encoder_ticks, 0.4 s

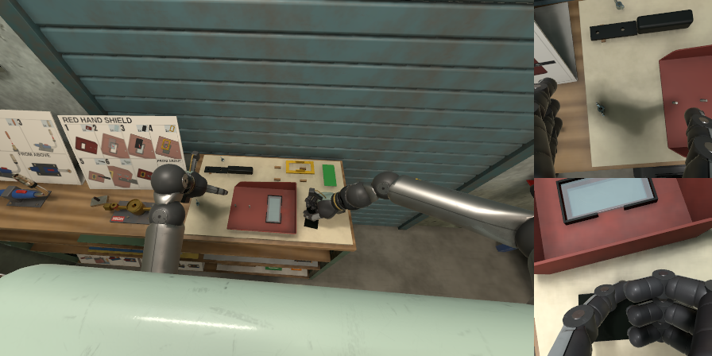R joints 49 50 -86 99 -39 -7 133, 452 -122 30, 10 52 -85, 98 -18 0, 0, tips 0 0 145, 23 11 108, 0 11 109, -23 11 108. L joints -13 0 2 130 1 -90 77, 463 249 154, 45 2 -89, -15 -98 -10, 126, tips 0 76 145, 23 -74 147, 0 -74 147, -23 -74 147. Torso joints 908. Base. Head 4 57. Camera 123 4 771, 54 4 -84, 8 -100 0
2605,2617,1068,3175,1600,1965,3567,0,0,0,145,23,11,108,0,11,109,-23,11,108,1900,2046,2065,3526,2064,1023,2923,126,0,76,145,23,-74,147,0,-74,147,-23,-74,147,908,0,0,2048,2097,2701

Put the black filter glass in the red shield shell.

2597,2652,1071,3180,1603,1986,3547,0,0,-1,145,23,10,109,0,11,109,-23,11,108,1901,2047,2065,3526,2064,1023,2924,126,0,76,145,23,-74,147,0,-74,147,-23,-74,147,908,0,0,2048,2096,2700
